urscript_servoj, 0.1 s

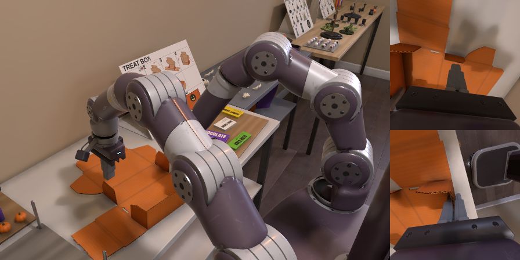R joints -19 22 34 93 0 30 -70, 418 -64 843, 0 0 -100, -100 1 0, 7. L joints -9 51 0 74 0 50 -77, 585 103 902, 9 -2 -100, 99 7 9, 0. Torso joints 655. Base. Camera -73 502 1526, 55 -64 -53, -74 -67 4
servoj([-0.3369, 0.3853, 0.6012, 1.6299, -0.0033, 0.5213, -1.2219]) # right
rq_move(236) # right
servoj([-0.1622, 0.8899, -0.0050, 1.2906, 0.0038, 0.8753, -1.3427]) # left
rq_move(255) # left
set_torso([0.655])
set_base([0.000, 0.000, 0.0000])

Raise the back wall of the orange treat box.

servoj([-0.3374, 0.3886, 0.5997, 1.6271, -0.0057, 0.5271, -1.2194]) # right
rq_move(255) # right
servoj([-0.1526, 0.8857, -0.0006, 1.2969, 0.0083, 0.8709, -1.4300]) # left
set_base([0.000, 0.000, 0.0001])
